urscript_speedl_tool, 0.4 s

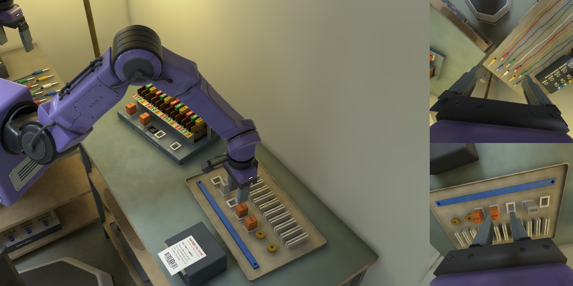R 65 930 776, 0 100 1, -48 -1 88, 38. L -628 752 1237, 0 100 0, -92 0 40, 94. Base. Camera 1018, 0 69 72, 100 0 0

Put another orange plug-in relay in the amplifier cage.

speedl(in_tool([-0.002, -0.016, 0.010, 0.00, 0.00, 0.00]), a=5) # right
rq_move(153) # right
speedl(in_tool([0.000, 0.000, 0.000, 0.00, 0.00, 0.00]), a=5) # left
rq_move(0) # left
set_base([0.000, 0.000, 0.000])
